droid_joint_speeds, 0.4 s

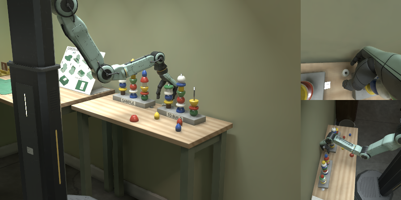R joints 22 23 82 -3 -83 19, 642 -207 69, -16 22 -96, 75 -61 -27, 41, tips 20 15 149, 20 97 150, 8 52 89, -13 48 79. Torso joints 677. Camera -1238 -1545 738, 76 59 -28, 61 -79 0

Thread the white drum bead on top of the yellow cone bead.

[0.00, 0.00, -0.06, 0.00, 0.05, 0.01, 0.67, 0.000, 0.010, 0.000, 0.000, -0.009, 0.000, 0.000, 0.000, 0.000, 0.000, 0.000, 0.000, 0.000]
